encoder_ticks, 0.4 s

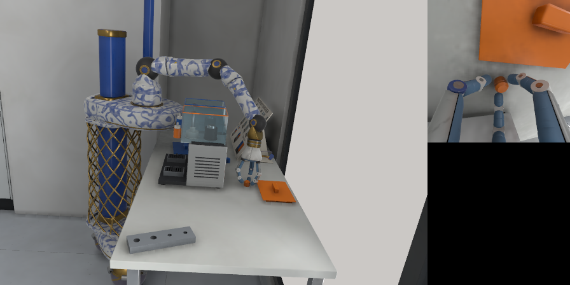R joints -22 79 -36 67 32 43 69, 641 -36 742, 4 -24 -97, 17 -95 25, 35, tips 0 -24 147, 23 13 147, -23 13 147. Torso joints 582. Base. Camera 1074 -1298 1349, -41 85 -32, 88 46 9
1801,2946,1639,2805,2408,2532,2830,35,0,-24,147,23,13,147,-23,13,147,582,0,0,2048

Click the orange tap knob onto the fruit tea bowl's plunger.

1802,2950,1640,2801,2409,2530,2830,6,0,-11,146,15,9,146,-16,9,146,582,0,0,2048
